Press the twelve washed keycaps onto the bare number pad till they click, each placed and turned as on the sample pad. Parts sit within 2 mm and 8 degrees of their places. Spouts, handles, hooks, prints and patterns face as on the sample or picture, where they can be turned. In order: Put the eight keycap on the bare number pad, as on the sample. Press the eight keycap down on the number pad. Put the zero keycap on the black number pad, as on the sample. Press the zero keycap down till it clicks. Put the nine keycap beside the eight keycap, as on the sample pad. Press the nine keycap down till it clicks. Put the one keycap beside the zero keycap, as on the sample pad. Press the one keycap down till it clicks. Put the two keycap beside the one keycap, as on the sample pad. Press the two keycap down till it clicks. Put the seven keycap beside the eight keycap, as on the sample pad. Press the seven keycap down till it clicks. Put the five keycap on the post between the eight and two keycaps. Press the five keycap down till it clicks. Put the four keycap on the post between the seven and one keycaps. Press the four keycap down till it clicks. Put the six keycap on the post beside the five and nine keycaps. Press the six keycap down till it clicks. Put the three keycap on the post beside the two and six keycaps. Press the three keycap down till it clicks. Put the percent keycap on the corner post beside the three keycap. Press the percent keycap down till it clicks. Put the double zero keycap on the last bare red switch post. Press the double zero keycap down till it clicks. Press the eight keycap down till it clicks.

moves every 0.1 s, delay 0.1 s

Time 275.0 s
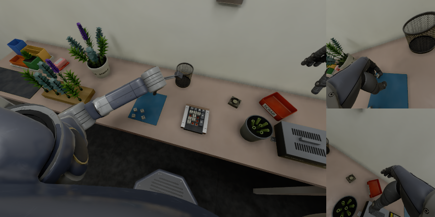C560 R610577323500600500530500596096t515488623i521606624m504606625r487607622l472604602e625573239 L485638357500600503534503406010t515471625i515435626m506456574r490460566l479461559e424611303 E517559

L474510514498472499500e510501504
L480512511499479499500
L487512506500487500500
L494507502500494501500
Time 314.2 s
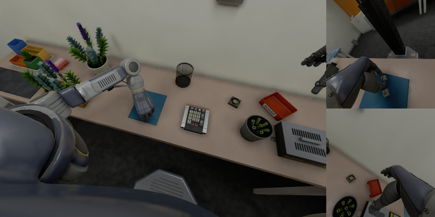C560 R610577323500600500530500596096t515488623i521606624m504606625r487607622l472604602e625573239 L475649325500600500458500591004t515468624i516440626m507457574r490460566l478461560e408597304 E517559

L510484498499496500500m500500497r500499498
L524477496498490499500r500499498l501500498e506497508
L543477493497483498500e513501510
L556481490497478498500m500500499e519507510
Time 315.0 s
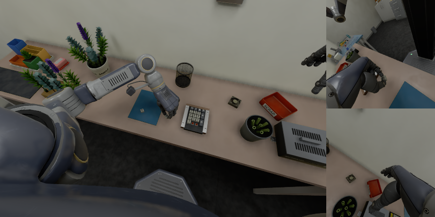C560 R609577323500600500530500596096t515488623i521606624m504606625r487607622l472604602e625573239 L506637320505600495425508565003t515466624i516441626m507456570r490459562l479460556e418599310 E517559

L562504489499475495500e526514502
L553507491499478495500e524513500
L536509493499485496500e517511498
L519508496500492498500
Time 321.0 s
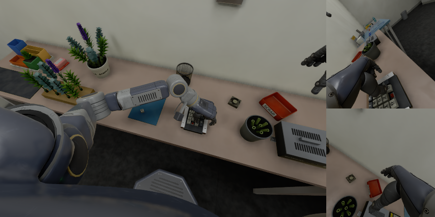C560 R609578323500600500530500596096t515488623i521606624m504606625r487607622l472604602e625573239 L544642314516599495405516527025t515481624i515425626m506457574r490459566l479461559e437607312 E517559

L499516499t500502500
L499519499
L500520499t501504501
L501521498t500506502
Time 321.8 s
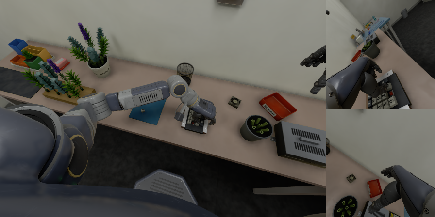C560 R610578323500600500530500596096t515488623i521606624m504606625r487607622l472604602e626573241 L545644316515599496405515527022t516477622i515425626m506457574r490459566l479461559e439607313 E517559

L500519497t499504503i500506500
L500507497t499494501i500507499
L499493498499502498500t500496500i500507499
L491485502499504498500i500507500
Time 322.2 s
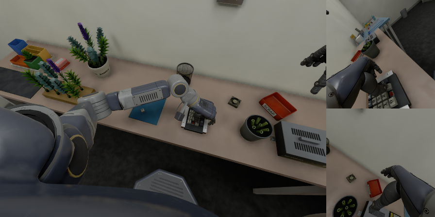C560 R610577323500600500530500596096t515488623i521606624m504606625r487607622l472604602e626573241 L545643316514599496405514527020t515477624i515427626m506457574r490459566l479461559e439606314 E517559

L479481505500507499500t500496500i500504500e485491503
L461485508501513500500t500500499i499500500e478489502
L447490513501518502500t500496499i500503499m500500499r500500499l500500499e475489500
L442494516501520503500t500498500i500502500m500499500r500501500l500501500e476488499
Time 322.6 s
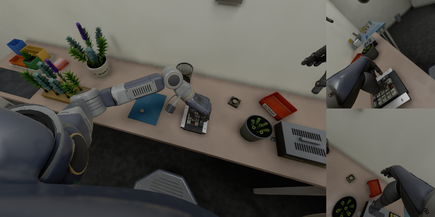C560 R609577323500600500530500596096t515488623i521606624m504606625r487607622l472604602e624573239 L535637317513599495409514538012t515472624i515434625m506457574r490459566l479461559e432603314 E517559

L443497517502521503500t500497500i500504499m500500499r500500499l500500499e478487499
L443500517502521504500m500500498r500500498l501500498e480487499
L442502516502521504500t500501500i500499500m500500501r500500501l501500501e482487500
L441504516503521503500t500499500i500501500m500500499r499500500l501500500e483487499
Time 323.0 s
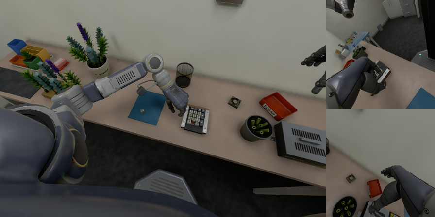C560 R610577323500600500530500596096t515488623i521606624m504606625r487607622l472604602e625573239 L510636324507600495424509564008t515470624i515437625m506456573r490460565l478461558e422599312 E517559

L441506516503521503500m500500499r500500499l500500499e484487499
L442511516503521503500t500498500i500502500m500500497r500500497e486488499
L446514515503520503500t500501501i500498501m500500502r500500501l500500501e488490498
L461516511503514503500m500500502
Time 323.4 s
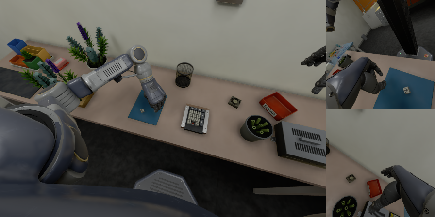C560 R610577323500600500530500596096t515488623i521606624m504606625r487607622l472604602e625573239 L485638331503600497448504585007t515469624i516438625m506456572r490460564l479461558e413593311 E517559

L477515506502508502500t500502500
L490509502501504502500m500500501
L497503500
hold
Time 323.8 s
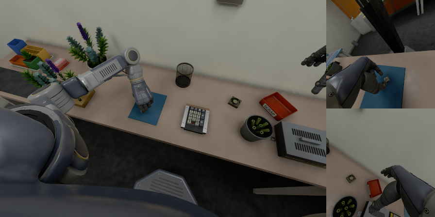C560 R610577323500600500530500596096t515488623i521606624m504606625r487607622l472604602e625573239 L473644335500600500460500592010t515471624i516436626m506457574r490460566l479461559e411593309 E517559

L500500499500500500500
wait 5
L500500500
hold
hold
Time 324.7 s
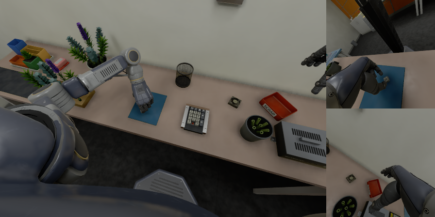C560 R610577323500600500530500596096t515488623i521606624m504606625r487607622l472604602e625573239 L473645335500600500461500592010t515471624i516436626m506457574r490460566l479461559e411593310 E517559

hold
L498501499
L497503499
L498506499500501500500
L499508499
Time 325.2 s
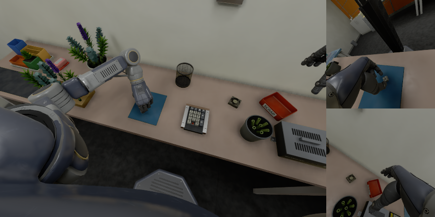C560 R610577323500600500530500596096t515488623i521606624m504606625r487607622l472604602e625573239 L473646335500600500461500592010t515471624i516436626m506457574r490460566l479461559e411593309 E517559

L500507499
L500505499
hold
hold
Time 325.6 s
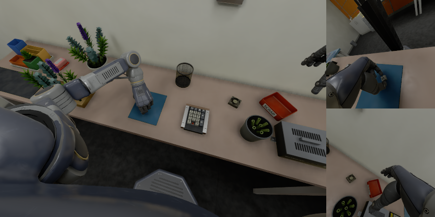C560 R610577323500600500530500596096t515488623i521606624m504606625r487607622l472604602e625573239 L473649335500600500461500592010t515471624i516436626m506457574r490460566l479461559e412594309 E517559

hold
Lt500496500i500506500
hold
L499500499t500496500i500506500
Lt500496500i501506500
Lt500498500i501504499
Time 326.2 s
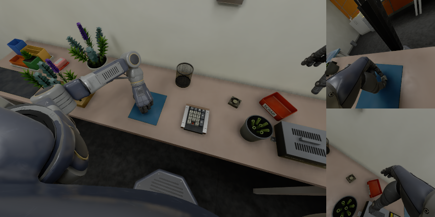C560 R610577323500600500530500596096t515488623i521606624m504606625r487607622l472604602e625573239 L473649335500600500462500592005t515468624i516440626m506457574r490460566l479461559e412594309 E517559

Lt500497499i501505498m500500498r500500498l500500499
L503494498501501500500m500500497r500500497l500500498
L509483496501503500500i500503499m500500497l500500497
L524477491502507500500m500500497r500499498e512489516
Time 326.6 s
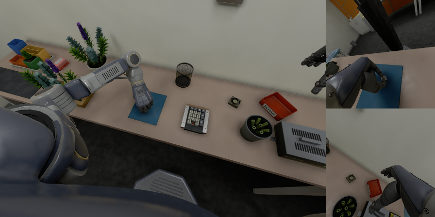C560 R610577323500600500530500596096t515488623i521606624m504606625r487607622l472604602e625573239 L473648335500600500462500593004t515468624i516442626m506457573r490460564l478461558e412594309 E517559

L542477486503513501500e527487525
L555481482504518501500e542489530
L560487480504519501500e552490529
L560493479504519500500e557491524
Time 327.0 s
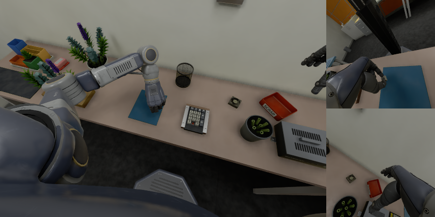C560 R610577323500600500530500596096t515488623i521606624m504606625r487607622l472604602e625573239 L490638330499600505480495598004t515468624i516442626m506456570r490459562l478461556e423589319 E517559

L559497480505519500500e560491518
L559501480505519499500e564492512
L559504480504520499500e566490506
L550507482504517499500
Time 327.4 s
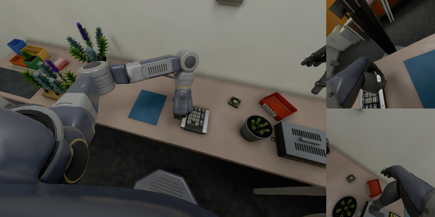C560 R609577323500600500530500596096t515488623i521606624m504606625r487607622l472604602e625573239 L517637321501599511509489599004t515468624i516442626m506456570r490459562l478461556e449585327 E517559

L534509487503511499500
L517507493502506498500
L504503497
hold
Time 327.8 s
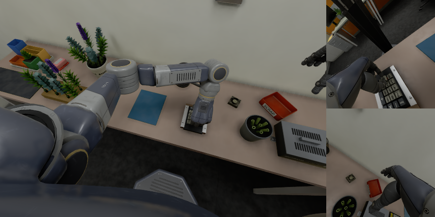C560 R609577323500600500530500595096t515488623i521606624m504606625r487607622l472604602e624573239 L532640316503599515526485595004t515468624i516442626m506456570r490459562l478461556e466583326 E517559

L498500500500500500500
hold
hold
hold
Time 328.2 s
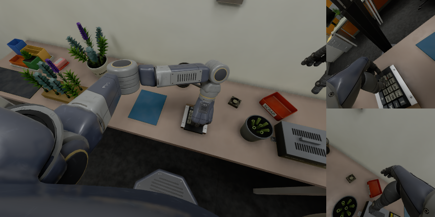C560 R609577323500600500530500596096t515488623i521606624m504606625r487607622l472604602e625573239 L533641316504599515527484595004t515468624i516442626m506456570r490459562l478461556e467583326 E517559

hold
hold
hold
hold
hold
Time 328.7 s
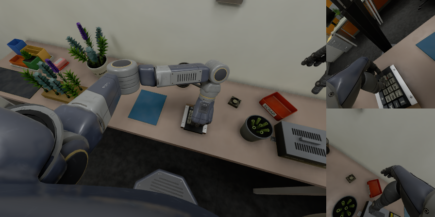C560 R609577323500600500530500596096t515488623i521606624m504606625r487607622l472604602e625573239 L533641316504599515527484595004t515468624i516442626m506456570r490459562l478461556e467583326 E517559

L498499499t501497499r500500499l501499499
hold
hold
hold
L499500498
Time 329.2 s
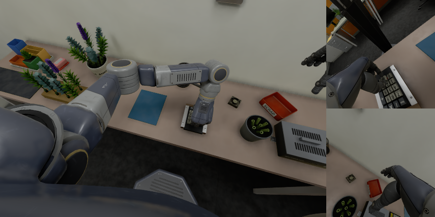C560 R609577323500600500530500596096t515488623i521606624m504606625r487607622l472604602e625573239 L533640316504599515527484595004t515468624i516442626m506456570r490459561l479460555e467583326 E517559

L498501497500499500500
L498505497
L498508499
L499508500
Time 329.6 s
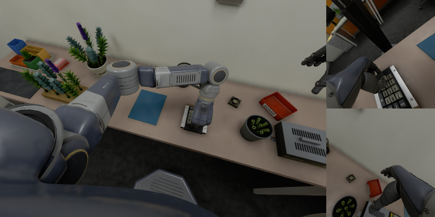C560 R609577323500600500530500596096t515488623i521606624m504606625r487607622l472604602e625573239 L533642315504599515527484595004t515468624i516442626m506456570r490459561l479460555e467584326 E517559

L499505499
L499502499
hold
hold
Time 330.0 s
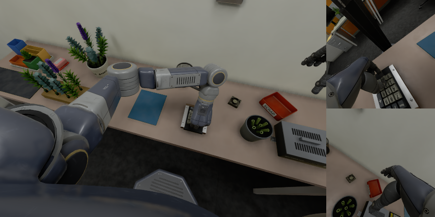C560 R609577323500600500530500596096t515488623i521606624m504606625r487607622l472604602e625573239 L533644316504599515527484595004t516468624i516442626m506456570r490459561l479460555e467585325 E517559

Lt500498499i500502499
Lt500499500i500501500
Lt500501500i500499500
Lt500502500i500498500
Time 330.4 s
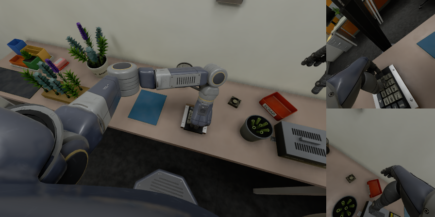C560 R609577323500600500530500596096t515488623i521606624m504606625r487607622l472604602e625573239 L533644316504599515527484595004t515469624i516442626m506456570r490459561l479460555e467585325 E517559

Lt500503500i499496500
Lt500504500i499495500
Lt500514500i499486500m500500502r500500502l500500502
Lt500517500i500486500l500501502
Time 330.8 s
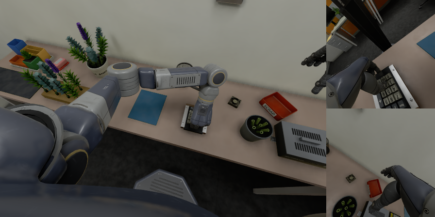C560 R609577323500600500530500596096t515488623i521606624m504606625r487607622l472604602e625573239 L533644316504599515527484595009t515471624i515439626m506456570r490459561l479460555e467585325 E517559

Lt500517500m500500502r500500502l500501503
Lt500506500m500500502r500500502l500500502
Lt500497500m500500503r500500502l500500502
Lt500493500
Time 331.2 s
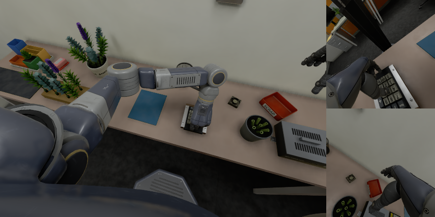C560 R609577323500600500530500596096t515488623i521606624m504606625r487607622l472604602e625573239 L533644316504599515527484595033t515488624i515425626m506457573r490459564l478461558e467585325 E517559

L499498499r500501501
L499494498498498500500
L500489497495495501500
L501488495491490502500
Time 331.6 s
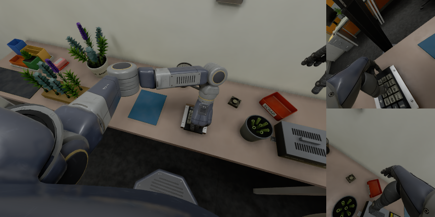C560 R609577323500600500530500596096t515488623i521606624m504606625r487607622l472604602e625573239 L533642315503599513524487596026t515482624i515425626m506457574r490460566l478461559e467585325 E517559

L502489493487486502500e499503499
L501493492485484501500e496507498
L501496493485484501500
L500499495488488500500
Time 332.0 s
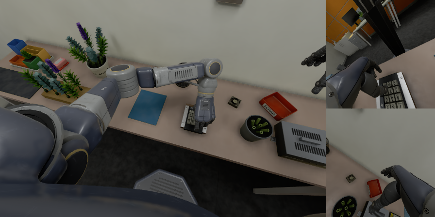C560 R609577323500600500530500596096t515488623i521606624m504606625r487607622l472604602e625573239 L534639312500600494504506600026t515482624i515425626m506457574r490460566l478461559e466587325 E517559

L500500496492492500500
hold
hold
L499500499500500499500
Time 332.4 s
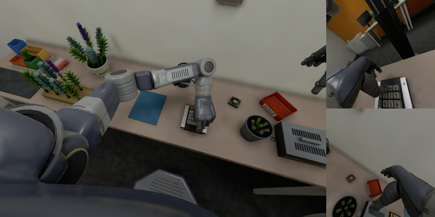C560 R609577323500600500530500596096t515488623i521606624m504606625r487607622l472604602e625573239 L535639310501599484493516598026t515482624i515425626m506457574r490460566l478461559e464591324 E517559

hold
hold
hold
L498503498
L498506498
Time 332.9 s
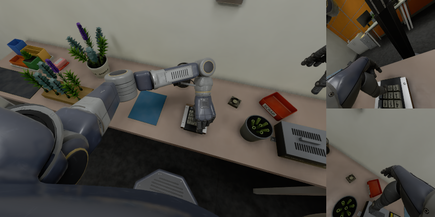C560 R609577323500600500530500596096t515488623i521606624m504606625r487607622l472604602e625573239 L535639310501599483493517598026t515482624i515425626m506457574r490460566l478461559e464591323 E517559

L498508498
L499508499
L499510499
L499512499
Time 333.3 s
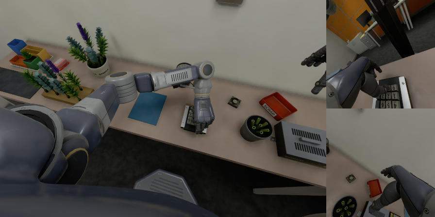C560 R609577323500600500530500596096t515488623i521606624m504606625r487607622l472604602e625573239 L534642310501599483494517598026t515482624i515425626m506457574r490460566l478461559e464592323 E517559

L498515499
L499517498t499502501
L499519497
L498520497t498504503
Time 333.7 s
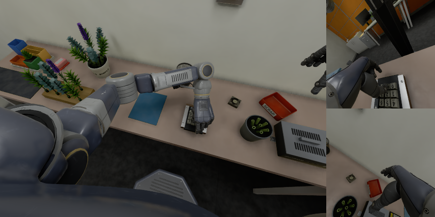C560 R610578323500600500530500596096t515488623i521606624m504606625r487607622l472604602e625573240 L535643311502599485493515599023t516479623i515425626m506457574r490460566l478461559e465593323 E517559

L498520496t498506503
Lt497507503
Lt497509503
Lt497510503
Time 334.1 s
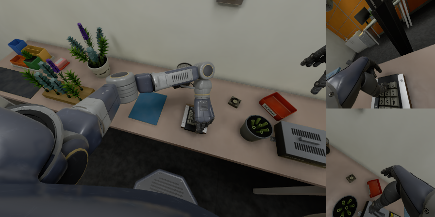C560 R610578323500600500530500596096t515488623i521606624m504606625r487607622l472604602e625573240 L535643312502599487493513599021t517477623i515425626m506457574r490460566l478461559e465593323 E517559

L498518495t496511503
L498505496t496512502e501501500
L498491497t496512502
L501486504t496511501
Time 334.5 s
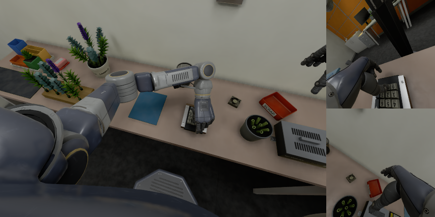C560 R610577323500600500530500596096t515488623i521606624m504606625r487607622l472604602e625573240 L535642311501599486494514599026t515482625i515425626m506457574r490460566l478461559e464592324 E517559

L503486512t498504500
L505491521t502495499
L507495527t503493499
L506500523
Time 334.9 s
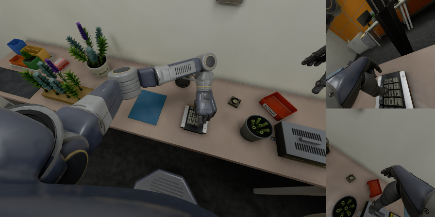C560 R609577323500600500530500596096t515488623i521606624m504606625r487607622l472604602e625573239 L537638317501599484493517598031t513486626i515425626m506457574r490460566l478461559e467588324 E517559

L504503514t501497499
L501503506
hold
hold
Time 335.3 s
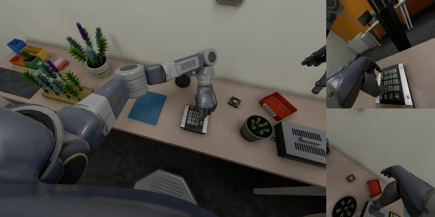C560 R609577323500600500530500595096t515488623i521606624m504606625r487607622l472604602e624573239 L539639323501599483493517598026t515482625i515425626m506457574r490460566l478461559e473586323 E517559

hold
hold
L498504499
L498508499
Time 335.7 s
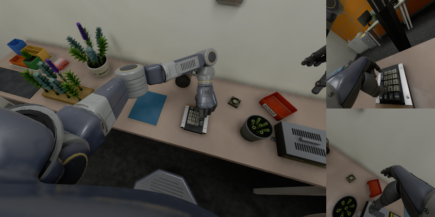C560 R609577323500600500530500596096t515488623i521606624m504606625r487607622l472604602e625573239 L539639323501599483494517598026t515482624i515425626m506457574r490460566l478461559e473586324 E517559

L498509499
L498508499
L499510499
L499512499
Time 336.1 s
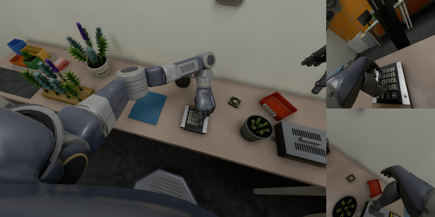C560 R609577323500600500530500596096t515488623i521606624m504606625r487607622l472604602e625573239 L538642323501599483493517598026t515481624i515425626m506457574r490460566l478461559e474587323 E517559

L498516498e505502498
L498519498t499502501
L498520498
L497521497
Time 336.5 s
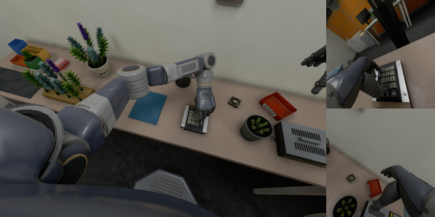C560 R610577323500600500530500596096t515488623i521606624m504606625r487607622l472604602e625573240 L539643324502599486494514599024t516479623i515425626m506457574r490460566l478461559e475586324 E517559

L497521496t498505502
Lt498507503
Lt497508503
Lt497509503
L497518495t496510503
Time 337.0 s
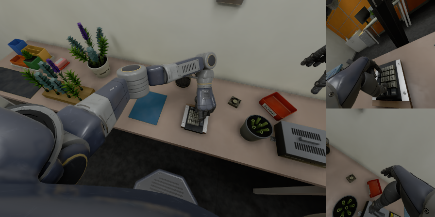C560 R610577323500600500530500596096t515488623i521606624m504606625r487607622l472604602e625573240 L540643325501599487494513599022t517477623i515425626m506457574r490460566l478461559e475586324 E517559

L497506495t496511503
L497491496496499500500t496511502
L499482500497497500500t496510501
L500474503500494500500
